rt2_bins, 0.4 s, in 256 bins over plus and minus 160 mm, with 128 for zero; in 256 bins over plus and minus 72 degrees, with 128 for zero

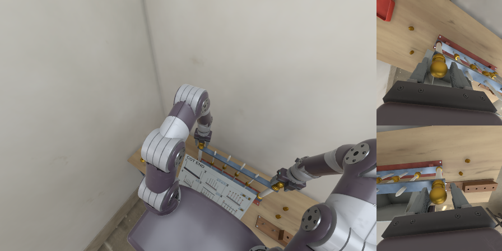R 432 -233 275, 0 1 -100, 9 -100 -1, 54. L 434 218 276, 1 0 -100, 29 -96 0, 54. Base. Camera 9 42 976, 55 36 -76, 55 -84 0

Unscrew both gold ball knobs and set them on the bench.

0 128 128 128 128 128 128 217 128 128 128 128 128 128 217 128 128 128
